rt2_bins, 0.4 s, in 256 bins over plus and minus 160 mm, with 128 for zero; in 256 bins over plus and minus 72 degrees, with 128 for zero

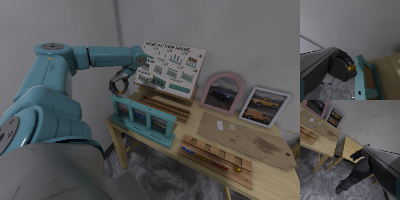R 396 -334 283, 0 0 -100, 100 0 0, 96, tips 15 -12 123, 21 106 124, 4 106 125. L 336 576 227, 1 -1 -100, 77 -63 1, 19, tips 17 -32 123, 24 -67 124, 5 -67 124. Base. Head 51 39. Camera 119 66 606, 49 60 -63, 77 -64 0

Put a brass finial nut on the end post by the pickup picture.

0 128 128 128 128 128 128 0 128 128 128 128 128 128 128 128 128 116 159 115 128 128 133 243 128 128 128 128 128 128 128 128 128 128 128 128 128 128
